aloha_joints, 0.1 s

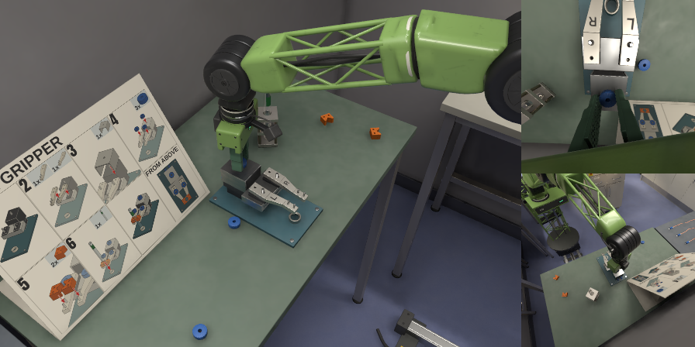R joints -1 60 49 0 71 -3, 1132 10 95, 0 0 -100, -6 100 0, 24. Torso joints 623. Base. Camera 821 670 844, 26 -63 -73, -93 -36 -1
[-0.009, 1.053, 0.854, 0.000, 1.233, -0.053, 0.23, 0.623, 0.000, 0.000, 0.000]

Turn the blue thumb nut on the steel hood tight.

[-0.009, 1.051, 0.859, -0.001, 1.231, 0.305, 0.00, 0.623, 0.000, 0.000, 0.000]
